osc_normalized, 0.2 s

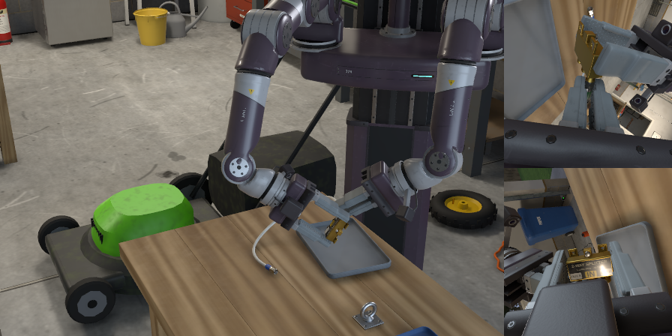R 522 -73 105, -3 85 -52, 16 -51 -84, 54. L 471 -64 121, 0 -83 -56, 18 -55 81, 10. Camera 1724 68 818, -87 -22 -43, -24 97 -2

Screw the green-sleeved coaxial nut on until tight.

[0.000, 0.000, 0.000, 0.000, 0.000, 0.000, 0.06, 0.001, -0.007, 0.009, 0.311, 0.104, -0.003, 1.00]
